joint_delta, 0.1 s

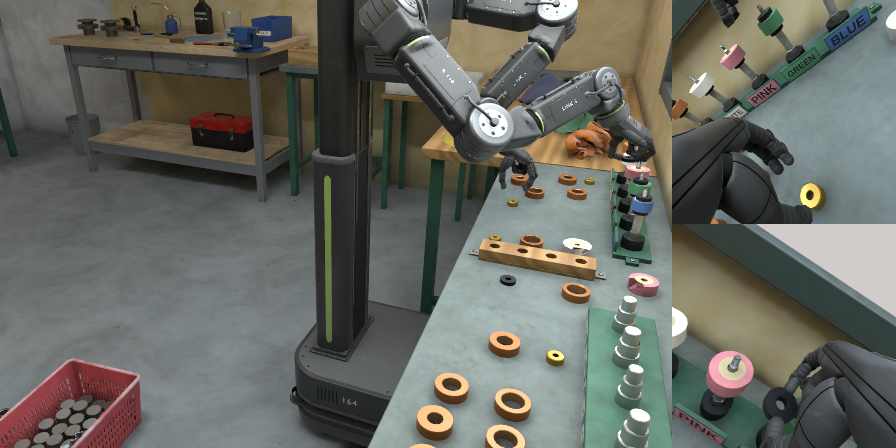R joints 44 16 -51 92 21 -76 56, 581 -14 149, 0 20 -98, 100 -1 0, 15, tips 14 20 91, 14 57 92, 5 37 53, -9 35 47, -18 35 43. L joints 89 -6 -137 116 44 -82 156, 348 -6 55, -1 -1 -100, -97 -25 1, 38, tips 13 -14 104, 20 -65 105, 5 -65 105, -8 -34 55, -18 -33 50. Torso joints 780. Base. Camera 442 -1351 563, -35 83 -43, 92 39 0

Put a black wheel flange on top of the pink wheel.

R571425441377505539534485t500504499i501494498m500500500r500500500l500500500 L501500501501501500500501t500500500i500501500m500500500r500500501l500501500 B500500500
